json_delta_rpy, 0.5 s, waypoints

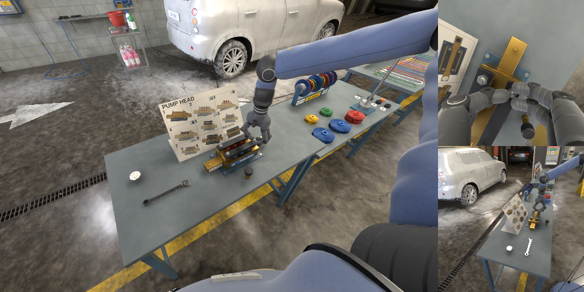R 670 -350 101, 0 0 -100, -78 -62 0, 3, tips 0 -15 158, 15 11 160, -15 11 160. Base. Head -15 46. Camera 134 -28 696, 67 -18 -72, -26 -97 0

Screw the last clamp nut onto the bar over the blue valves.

{"arm": {"position": {"x": -0.5, "y": -1.7, "z": -0.7}, "rotation": {"roll": 0.1, "pitch": 0.1, "yaw": -54.9}, "grip": 0.00, "thumb": {"thumb_x": 0.0, "thumb_y": 6.1, "thumb_z": -2.0}, "index": {"index_x": 0.0, "index_y": -5.0, "index_z": -2.1}, "middle": {"middle_x": 0.0, "middle_y": -5.0, "middle_z": -2.0}}}
